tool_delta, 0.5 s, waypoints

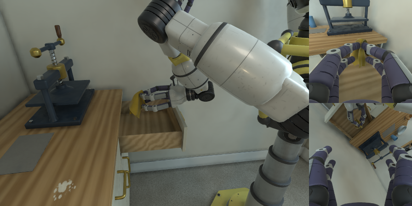R 87 -10 1031, -56 82 -8, -41 -36 -84, 202, tips 29 -117 235, 29 116 235, -29 116 235, -29 -116 235. L -58 452 922, -96 22 19, 19 1 98, 1, tips 29 14 235, 29 -12 236, -29 -34 235, -29 34 235. Camera 1350, -1 46 89, 100 1 0

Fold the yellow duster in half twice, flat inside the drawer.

R500500500500500500500t500500500i500500500m500500500r500500500 L506514507499507499499t500491497i500514494m500500500r500500500
